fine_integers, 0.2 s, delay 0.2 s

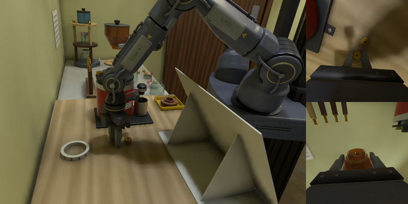R 620 -246 262, 82 57 0, -57 82 0, 79. L 535 208 16, 0 0 -100, -69 72 0, 26. Base. Camera 406 836 470, 1 -91 -42, -100 -5 7
62023,-24607,26185,-4713,15178,4710,7914,53522,20777,1567,-11671,29163,-49,2572,0,0,0

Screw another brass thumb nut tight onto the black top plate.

62007,-24607,26232,-4706,15169,4716,7745,53527,20699,2791,-11665,29165,-47,1934,8,6,1
